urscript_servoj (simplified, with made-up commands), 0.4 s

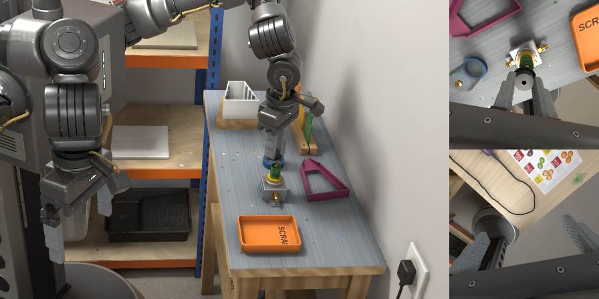R joints -19 142 25 97 -78 47 124, 452 -451 291, 0 0 -100, 0 -100 0, 110. L joints 118 16 -114 92 -73 26 156, 554 145 126, 0 0 -100, -16 -99 0, 25. Torso joints 648. Base. Camera 905 -1029 926, -31 77 -55, 91 42 7
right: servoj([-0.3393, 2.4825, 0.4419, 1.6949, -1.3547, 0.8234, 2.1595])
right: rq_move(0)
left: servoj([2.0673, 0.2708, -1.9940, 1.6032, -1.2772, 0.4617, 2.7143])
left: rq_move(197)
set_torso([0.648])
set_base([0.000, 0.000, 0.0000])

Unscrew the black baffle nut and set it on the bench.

right: servoj([-0.3413, 2.4825, 0.4397, 1.6906, -1.3543, 0.8239, 2.1554])
left: servoj([2.0125, 0.4062, -1.9802, 1.9748, -1.2058, 0.2846, 2.6184])
left: rq_move(220)
set_base([0.000, 0.000, -0.0001])
